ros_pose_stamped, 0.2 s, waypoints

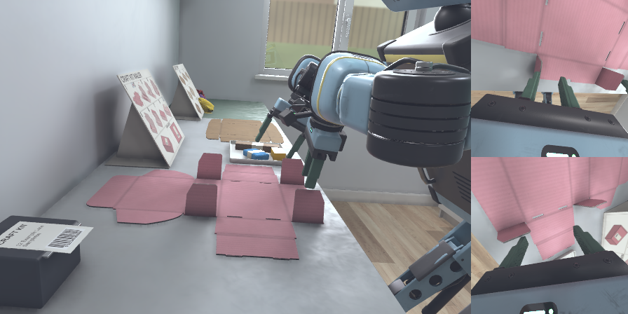R 438 -199 104, 43 -1 -90, 90 -2 43, 90. L 391 43 101, 10 -23 -97, -3 -97 23, 37. Base. Camera 573 792 343, -3 -96 -27, -100 1 6
right_pose: {position: {x: 0.4382, y: -0.1990, z: 0.1041}, orientation: {x: 0.696, y: 0.683, z: 0.153, w: 0.160}}
right_gripper: {position: 0.0899}
left_pose: {position: {x: 0.3911, y: 0.0429, z: 0.1008}, orientation: {x: 0.992, y: -0.008, z: 0.053, w: 0.115}}
left_gripper: {position: 0.0374}
base: {forward: 0.0000, left: 0.0000, turn_left: 0.000}

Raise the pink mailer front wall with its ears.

right_pose: {position: {x: 0.4571, y: -0.1924, z: 0.1391}, orientation: {x: 0.696, y: 0.683, z: 0.152, w: 0.159}}
left_pose: {position: {x: 0.3845, y: 0.0525, z: 0.0987}, orientation: {x: 0.990, y: -0.006, z: 0.125, w: 0.057}}
left_gripper: {position: 0.0367}
base: {forward: 0.0002, left: 0.0000, turn_left: 0.000}
